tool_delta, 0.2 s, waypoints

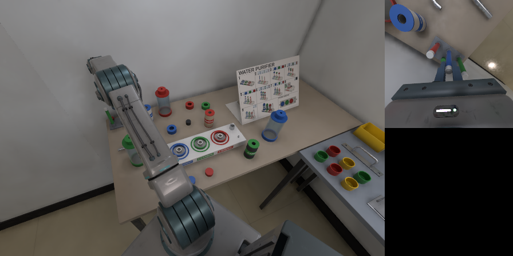R -396 619 689, 0 100 -1, -46 0 -89, 14. Base. Head -52 49. Camera 1610, 0 75 66, 100 0 0

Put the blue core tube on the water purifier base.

R513501477500500502486 B500500500 E500500
